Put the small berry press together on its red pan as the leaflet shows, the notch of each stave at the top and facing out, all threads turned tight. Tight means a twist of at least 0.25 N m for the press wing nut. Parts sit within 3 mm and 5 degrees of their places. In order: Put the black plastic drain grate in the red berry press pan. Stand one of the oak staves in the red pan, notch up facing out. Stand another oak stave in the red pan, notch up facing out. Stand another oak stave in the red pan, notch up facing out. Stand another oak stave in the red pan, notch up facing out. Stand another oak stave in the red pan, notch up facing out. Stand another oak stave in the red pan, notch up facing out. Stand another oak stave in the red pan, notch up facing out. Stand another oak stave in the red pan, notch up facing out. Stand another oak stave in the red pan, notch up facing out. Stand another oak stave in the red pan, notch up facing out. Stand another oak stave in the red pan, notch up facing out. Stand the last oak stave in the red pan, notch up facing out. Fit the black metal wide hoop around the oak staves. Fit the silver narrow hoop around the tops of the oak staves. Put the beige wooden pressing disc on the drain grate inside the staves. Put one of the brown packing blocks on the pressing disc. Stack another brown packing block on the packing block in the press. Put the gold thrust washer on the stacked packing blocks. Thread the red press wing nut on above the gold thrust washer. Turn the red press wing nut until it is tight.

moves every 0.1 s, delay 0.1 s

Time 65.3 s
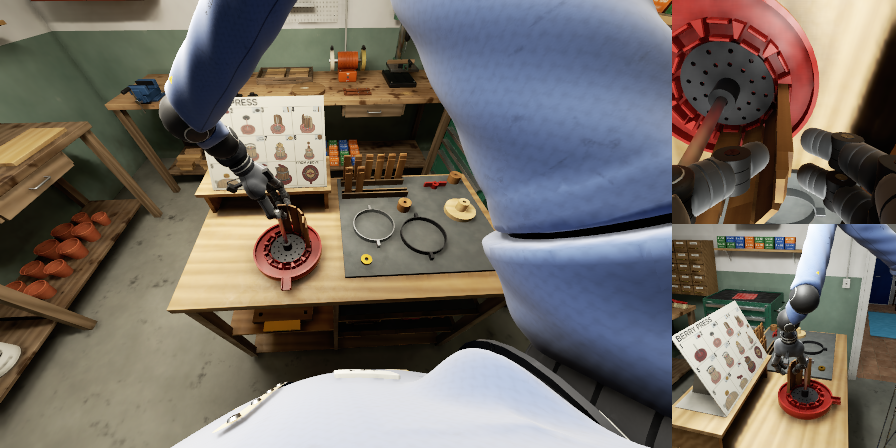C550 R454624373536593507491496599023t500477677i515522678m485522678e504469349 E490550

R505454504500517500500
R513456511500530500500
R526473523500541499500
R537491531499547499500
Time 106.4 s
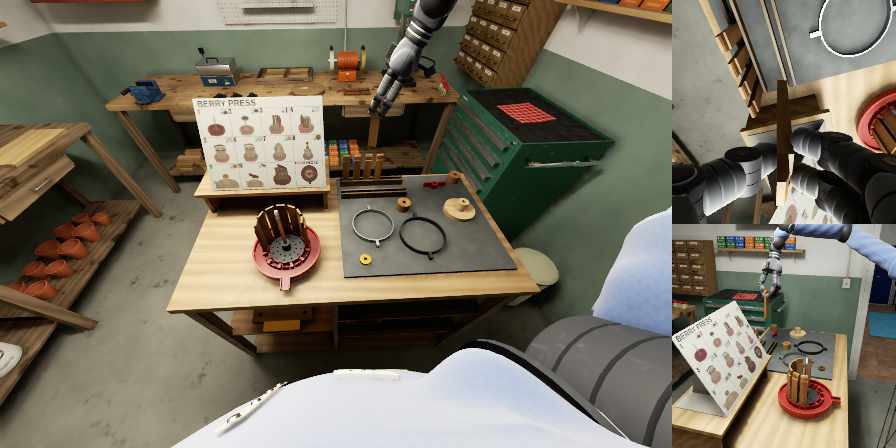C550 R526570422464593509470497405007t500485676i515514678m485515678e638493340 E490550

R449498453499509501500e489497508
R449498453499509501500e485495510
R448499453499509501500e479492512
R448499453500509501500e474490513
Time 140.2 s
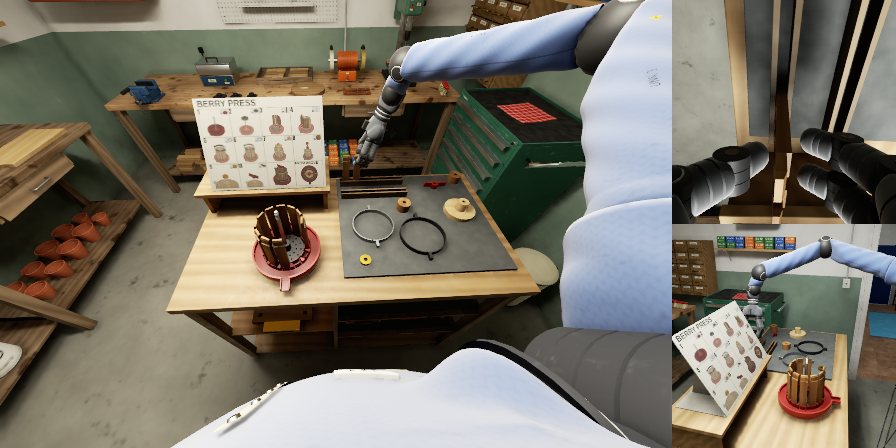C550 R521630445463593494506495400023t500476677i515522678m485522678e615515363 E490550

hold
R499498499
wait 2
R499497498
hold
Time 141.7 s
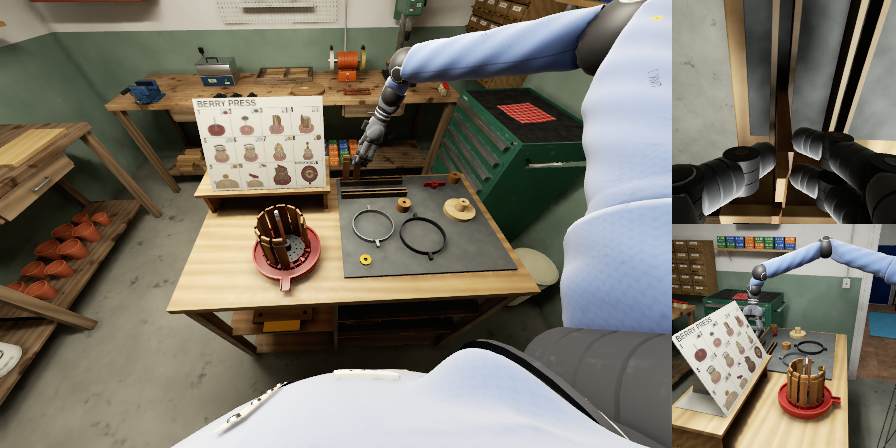C550 R521630445463593494505496400009t500483677i515515679m485515678e615515363 E490550

Rt500506497i500495498m500496498
Rt500511495i500492496m500492496
Rt500512494i500491496m500491496
R499492499t500512495m500491497
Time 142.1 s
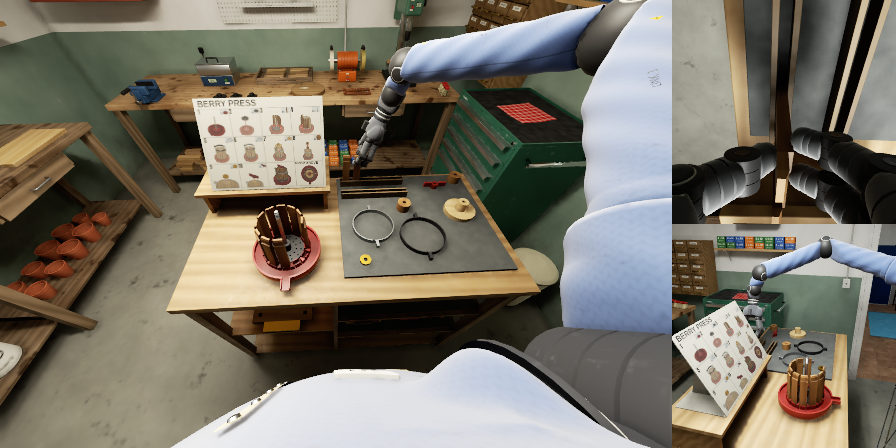C550 R521630445463593494505496400007t500485676i515514678m485515678e615515363 E490550

R499479499
R499463499
R499448498500498500500
R499438498500497500500
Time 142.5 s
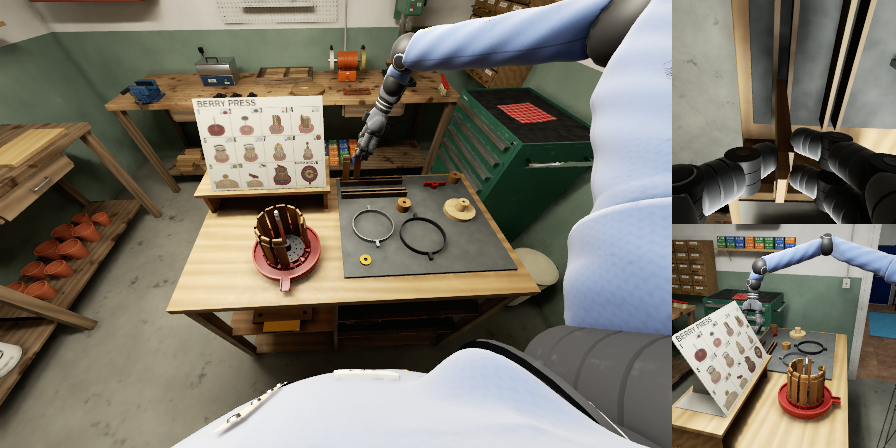C550 R521619445463593494506496400007t500485676i515514678m485514678e616511362 E490550

R499433499500496499500e489465493
R498433498500495499500e485462493
R496433495500493500500e483463493
R493440485499492500500
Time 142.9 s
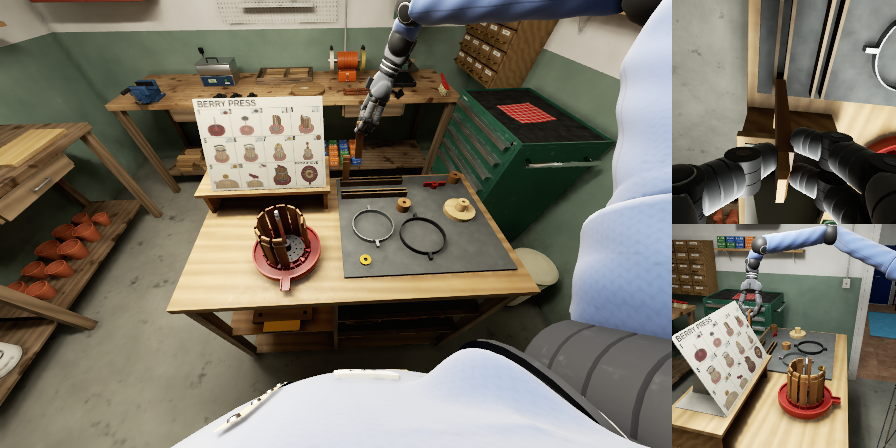C550 R520592445464593493512497401007t500485676i515514678m485514678e614496358 E490550

R487453468499491499500
R480472453500490499500
R478494444500491500500
R477510440499492500500e515505494
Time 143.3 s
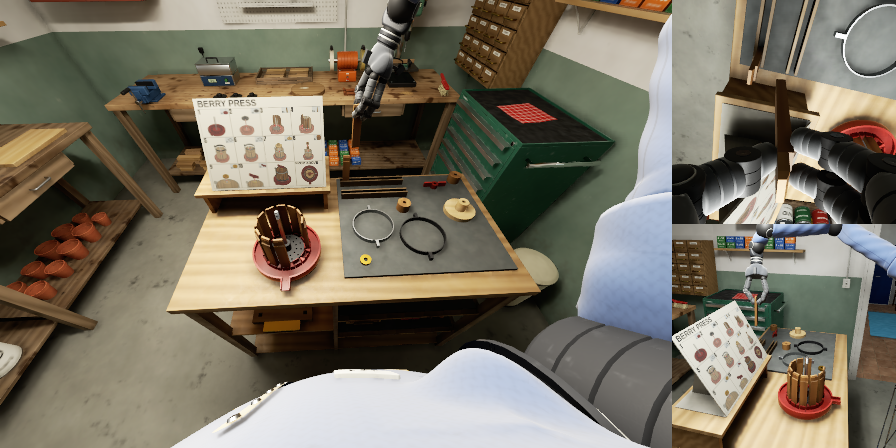C550 R515575430465593489525498403007t500485676i515514678m485514678e614485352 E490550

R477517441499492500500e513507496
R475518441499492500500e511509499
R475518440499493500500e509510500
R476518440499493501500e507510501
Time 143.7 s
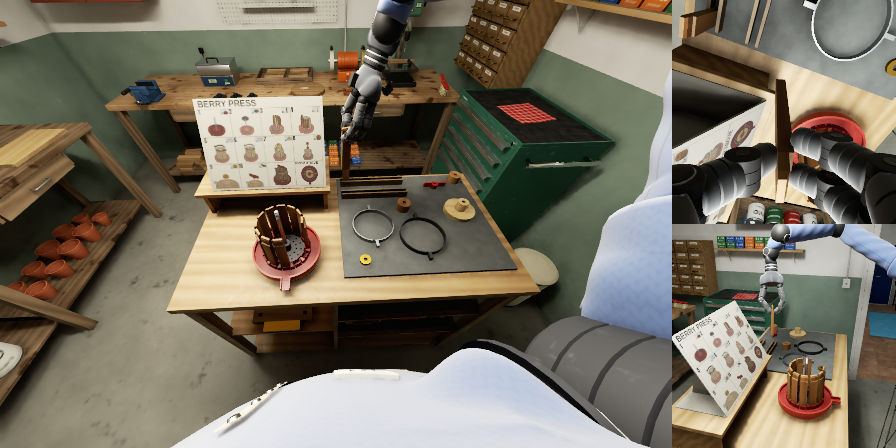C550 R504584403467593485536497407007t500485676i515514678m485514678e621487349 E490550

R476518440499492501500
R476518440499492501500
R476518440499493500500e498510506
R476518440499494500500e494507507
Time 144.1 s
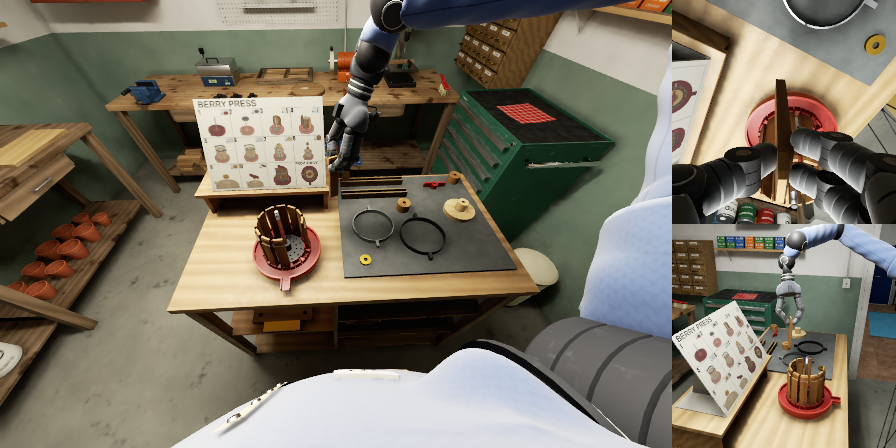C550 R494592378469593481546497411007t500485676i515514678m485514678e621490351 E490550

R475518440499494501500e492507508
R476518440499494501500e490508510
R476518440499494501500e485508512
R476519441499494500500
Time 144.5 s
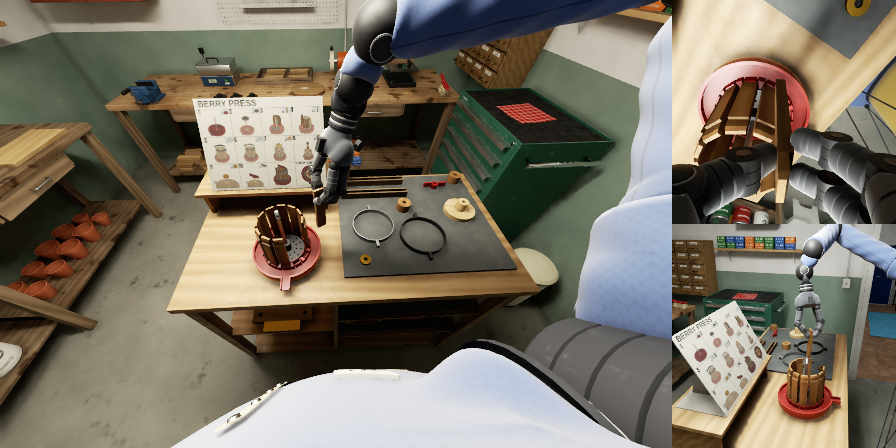C550 R484600353471593478554497416007t500485676i515514678m485514678e615491355 E490550

R475520441499495500500
R471523456499496501500
R467529486e465517522
R469531509e467518520
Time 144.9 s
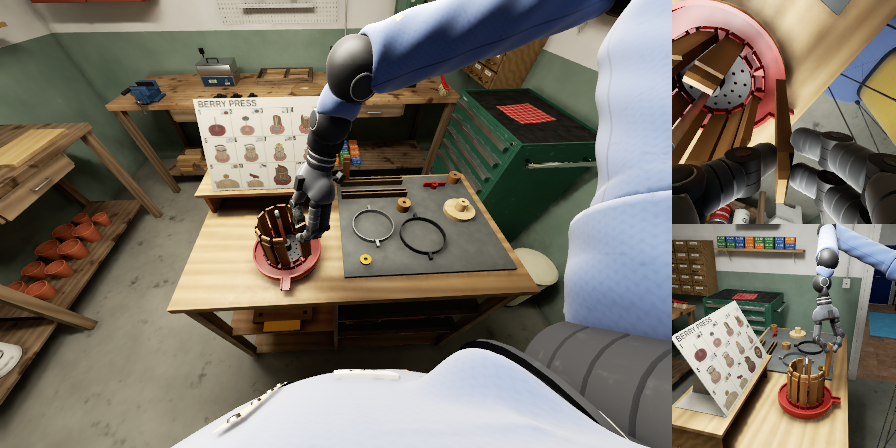C550 R474608336472593477558497419007t500485676i515514678m485514678e604494362 E490550

R477527516
R488518512
R496508505
hold
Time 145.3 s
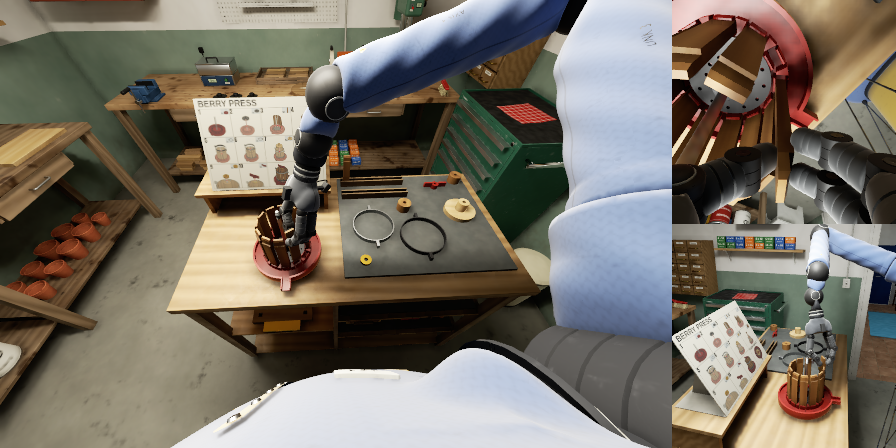C550 R467619341472593475559496419007t500485676i515514678m485514678e594500368 E490550

hold
hold
hold
hold
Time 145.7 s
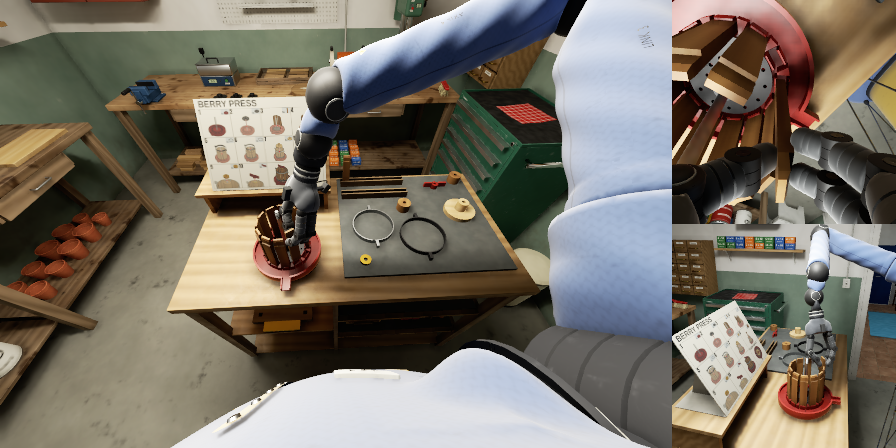C550 R467619342472593476558497419007t500485676i515514678m485514678e593501369 E490550

R498500499
hold
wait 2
R499500499
R499501499499498499500
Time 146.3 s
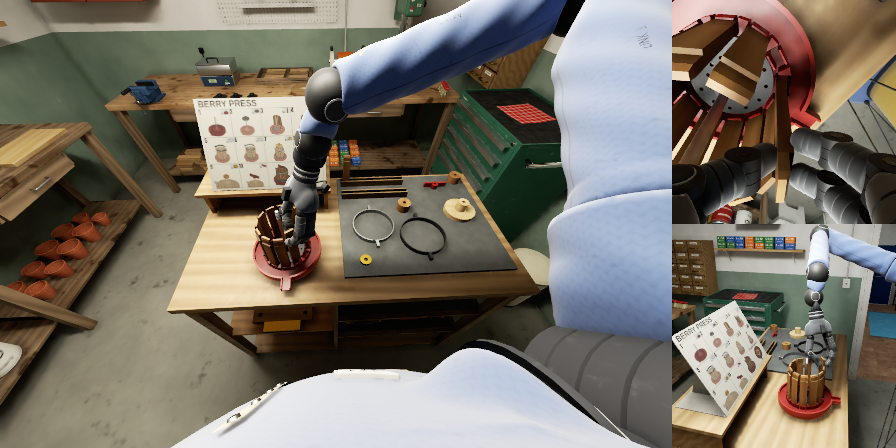C550 R466619342472593476558497419007t500485676i515514678m485514678e593501369 E490550

R499503499498498498500
R499504499
R499505499
R500505499
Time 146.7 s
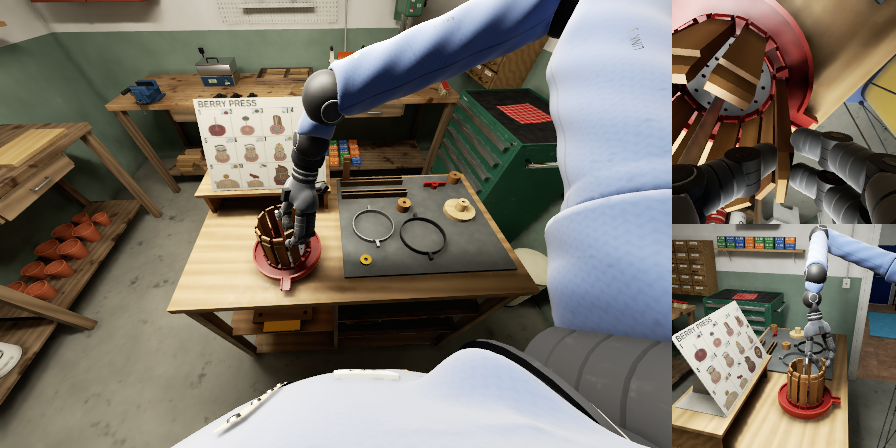C550 R466621342474593474560494420007t500485676i515514678m485514678e591502370 E490550

R499505499
R499504499
R499504499
R499504499
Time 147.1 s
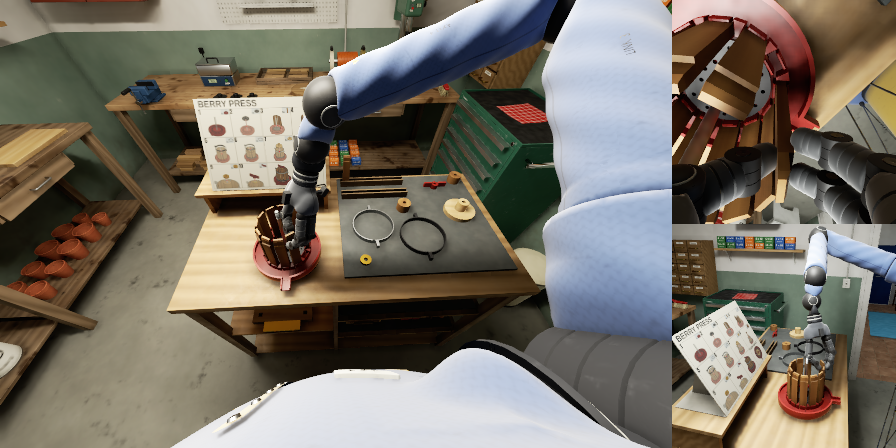C550 R466623342474593474560494420007t500485676i515514678m485514678e591504371 E490550

R499505499
R499505499
R499505499
R499503499
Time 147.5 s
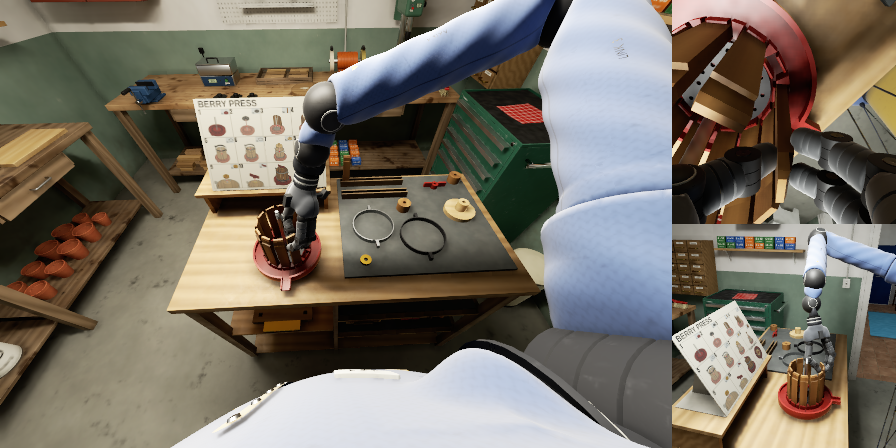C550 R466626342473593473560494420007t500485676i515514678m485514678e591506371 E490550

R499499498
hold
R499499499
hold
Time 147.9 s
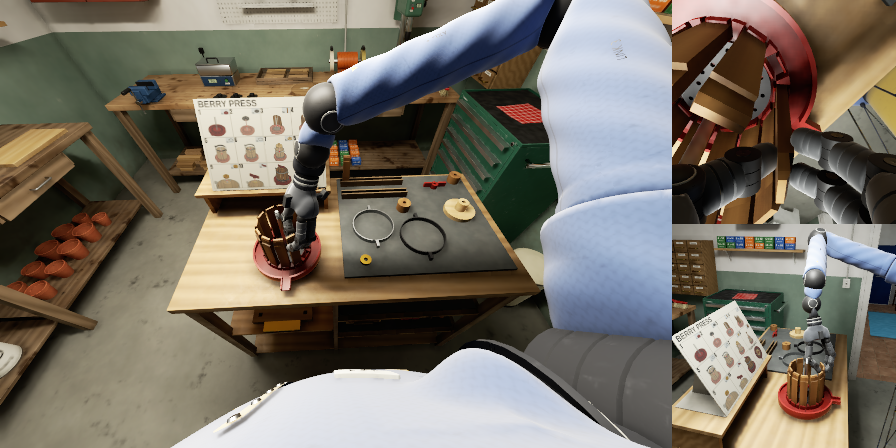C550 R466626342474593474560494420007t500485676i515514678m485514678e590506371 E490550

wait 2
R499499498t500505498i500495498m500495498
Rt500501500i500499500m500499500
Rt500499500i500501500m500502500
R499499499t500497500i500503500m500503500
R499499499t500496500i500504500m500504500
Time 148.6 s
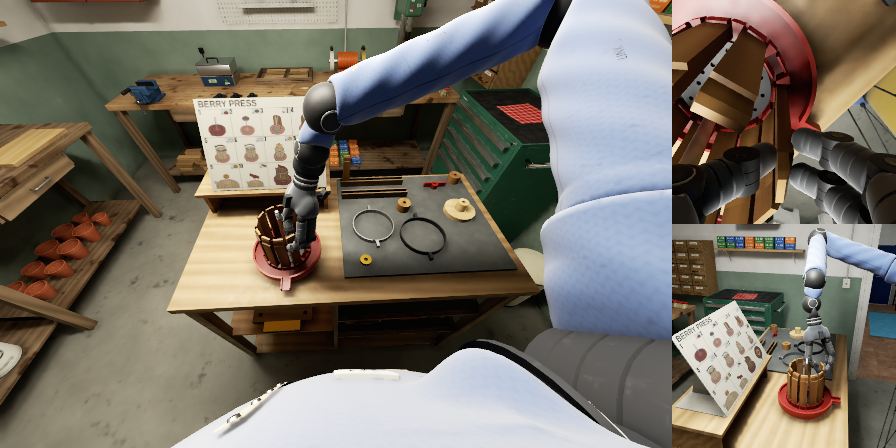C550 R466626342474593474560494420009t500484677i515515678m485516678e591506371 E490550

Rt500494500i500506500m500505500
hold
Rm500503500
hold
